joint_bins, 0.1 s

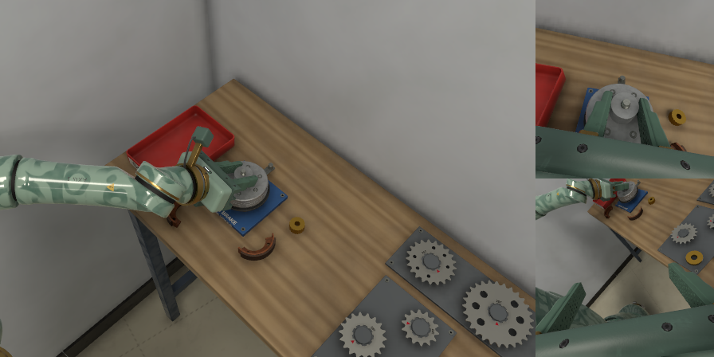R joints 82 38 -31 136 -113 100 4, 392 -57 1081, 16 77 -62, 87 -41 -29, 110. L joints 84 82 -79 118 48 -53 -102, 600 414 902, 83 5 -55, 7 -100 1, 33. Torso joints 202. Camera 279 -40 1673, 37 44 -82, 79 -61 3

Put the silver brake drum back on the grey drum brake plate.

128 128 128 128 128 128 128 255 128 128 128 128 128 128 128 54 128
